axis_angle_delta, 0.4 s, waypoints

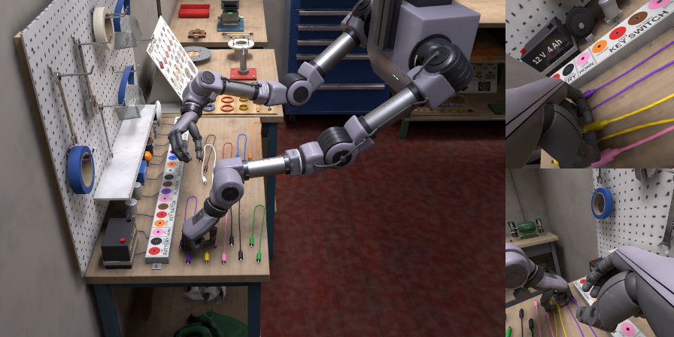R 680 20 179, -19 68 -71, 87 45 20, 22, tips 15 28 125, 22 66 125, 5 65 125, -11 40 66, -27 37 60. L 699 214 0, -12 5 -99, -99 10 13, 1, tips 16 -34 108, 22 -58 110, 5 -44 74, -11 -40 66, -27 -37 60. Base. Camera 842 1298 1000, -21 -80 -56, -97 26 0

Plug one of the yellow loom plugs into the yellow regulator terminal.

right position: -0.1 0.0 -0.1; gripper: 2.2; thumb: 0.0 0.0 0.0; index: 0.0 0.1 0.0; middle: 0.0 0.0 0.0; ring: 0.0 0.0 0.1; little: 0.0 0.0 0.0
left position: -0.4 0.1 1.0; rotation: -0.15 0.19 -0.97 0.9; gripper: 0.0; thumb: 0.1 -0.7 -0.3; index: 0.0 0.8 -0.4; middle: 0.0 0.0 -0.2; ring: 0.0 0.0 -0.3; little: 0.0 0.0 -0.3
base: 0.0 0.0 0.0
